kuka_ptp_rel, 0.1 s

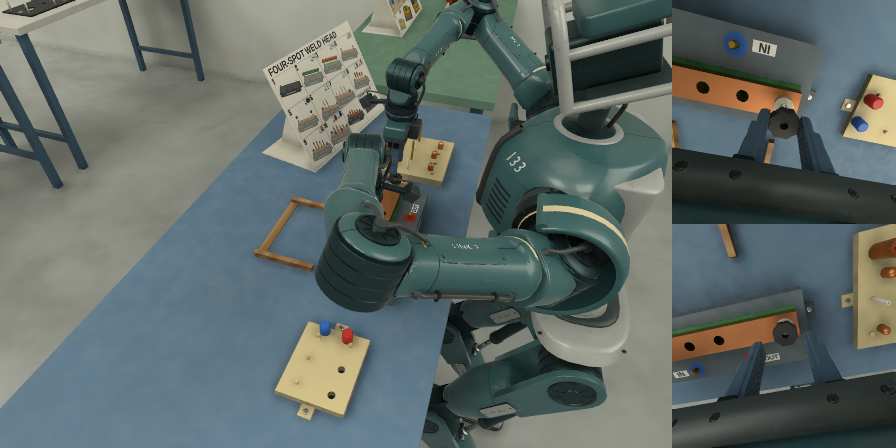R joints 122 39 -110 122 -69 79 -105, 357 -128 142, 0 0 -100, 2 -100 0, 44. L joints 119 40 -111 123 -71 77 77, 355 132 122, -1 0 -100, 0 100 0, 32. Torso joints 348. Base. Camera 184 723 736, 26 -69 -68, -94 -35 -1

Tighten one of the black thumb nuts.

R: PTP_REL {A1 -0.59, A2 -0.10, A3 -0.41, A4 0.16, A5 -0.58, A6 -0.43, A7 0.43}
L: PTP_REL {A1 -0.16, A2 -0.02, A3 -0.12, A4 0.05, A5 -0.22, A6 -0.15, A7 0.06}
L: GRIP(0.0)
